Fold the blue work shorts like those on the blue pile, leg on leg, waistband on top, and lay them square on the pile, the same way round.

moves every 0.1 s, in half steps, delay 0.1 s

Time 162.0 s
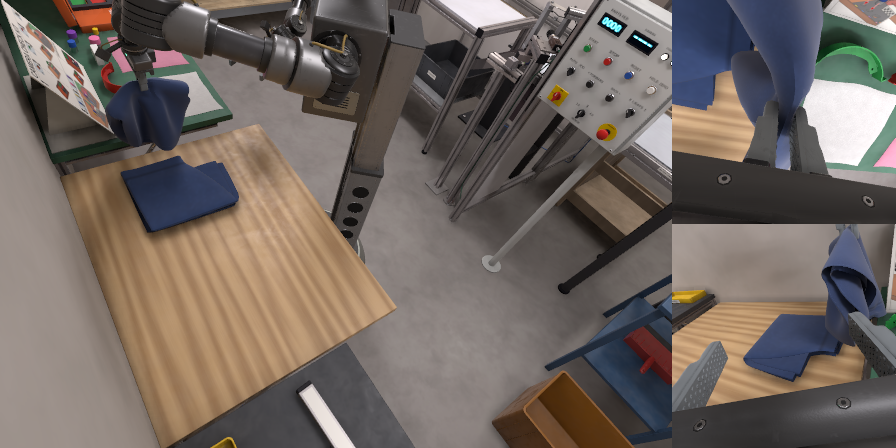C552 R459693543454510412412500547110e499669664 L393691498492599512442486580012e431606441

hold
hold
hold
hold
hold
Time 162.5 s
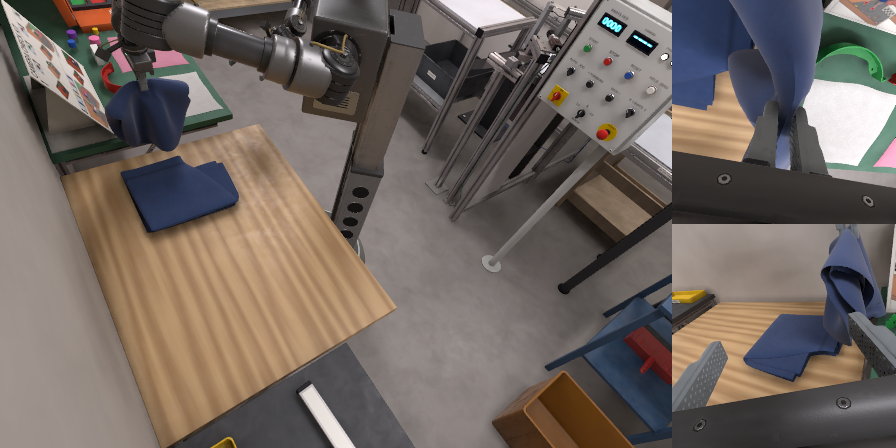C552 R459693543454510412412500547110e499669664 L393691498492599512442486580012e431606441

hold
hold
hold
hold
hold
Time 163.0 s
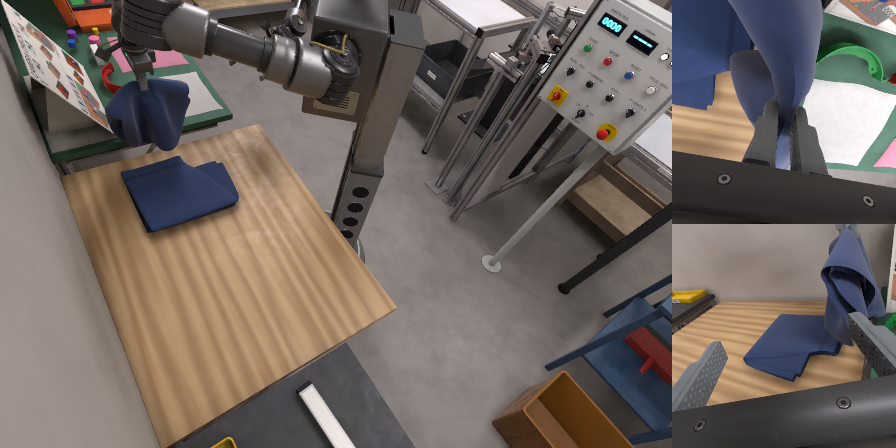C552 R459693543454510412412500547110e499669664 L392691498492599512442486580012e431606441

hold
hold
hold
hold
hold
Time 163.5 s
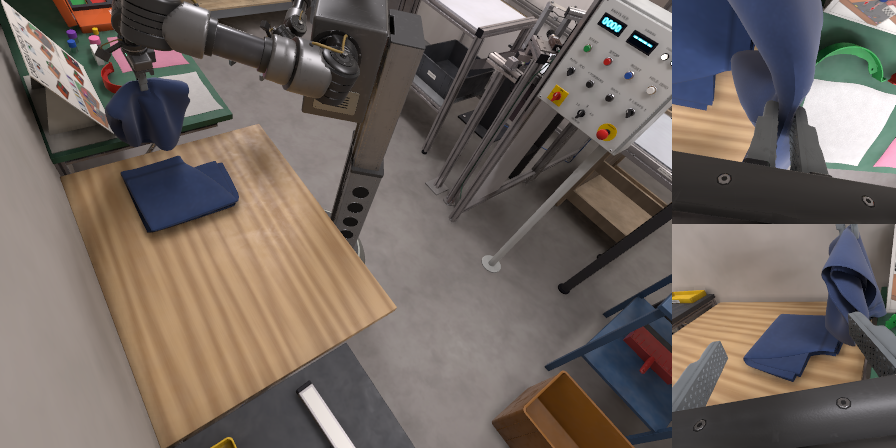C552 R459693543454510412412500547110e499669664 L392691498492599512442486580012e431606441

hold
hold
hold
hold
hold
